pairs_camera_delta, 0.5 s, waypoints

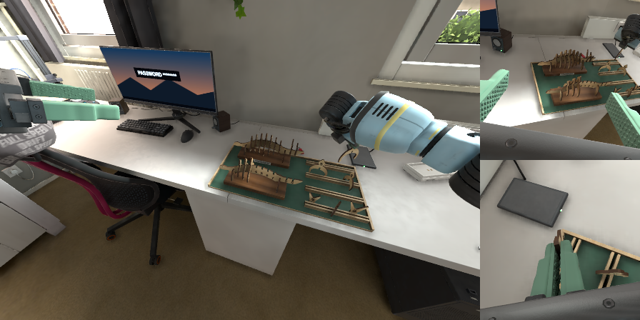R 413 -57 581, 66 43 61, 27 63 -73, 4. L -238 -96 264, 60 -18 78, 76 43 -49, 110. Base. Camera 1183, 0 -76 -65

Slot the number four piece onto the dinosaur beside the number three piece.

R: position x=-105 y=-19 z=-44 rotation rx=+0.1 ry=-13.2 rz=-11.4 grip=-4 | L: position x=+0 y=+0 z=+0
